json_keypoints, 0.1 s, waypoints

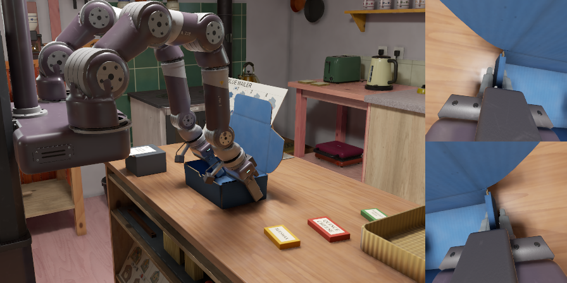R 511 -111 25, 51 -1 -86, -1 -100 0, 18. L 517 117 26, 52 -2 -85, -2 -100 1, 18. Base. Camera -184 -1110 516, 47 84 -26, 87 -49 -1
{"right": {"points": [449.3, -110.5, 127.9, 511.2, -92.3, 25.0, 510.9, -129.9, 25.0]}, "left": {"points": [454.4, 119.2, 128.6, 516.5, 97.9, 26.4, 517.2, 135.6, 25.9]}, "base": [0.0, 0.0, 0.000]}

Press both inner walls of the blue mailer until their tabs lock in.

{"right": {"points": [446.3, -113.2, 124.1, 512.3, -95.6, 23.7, 511.8, -132.4, 23.7]}, "left": {"points": [452.1, 121.0, 124.8, 518.1, 100.8, 24.9, 518.7, 137.6, 24.6]}, "base": [-0.1, 0.0, 0.000]}
